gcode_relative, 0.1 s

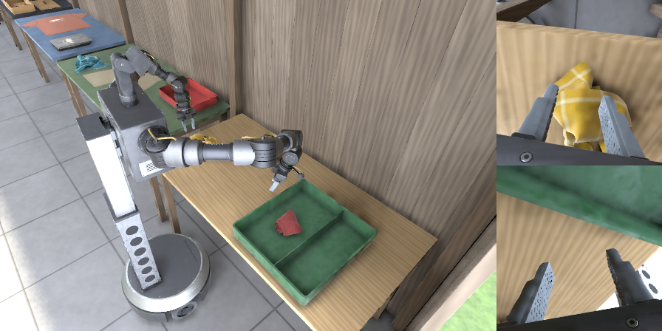R 520 -382 188, -23 25 -94, -73 -68 0, 56. L 433 386 89, 0 -22 -97, 100 1 0, 44. Base. Camera -177 -1219 1252, 41 63 -66, 84 -54 1

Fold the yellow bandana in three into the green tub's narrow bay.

T2 G91 G1 X-0.1 Y-4.6 Z-15.1 A-0.3 B0.0 C-0.1 S44.2
